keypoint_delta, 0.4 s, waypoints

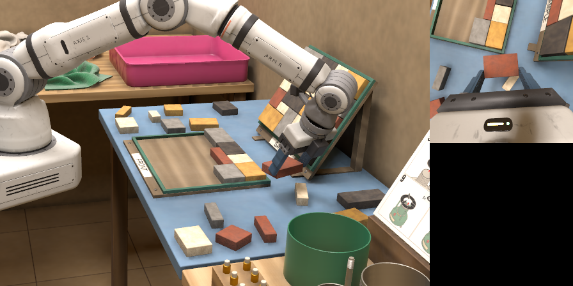R 189 579 1353, -29 87 39, 80 0 60, 76. Camera 661, 2 37 93, 100 -5 0

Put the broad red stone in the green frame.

R461499544501499439426499480
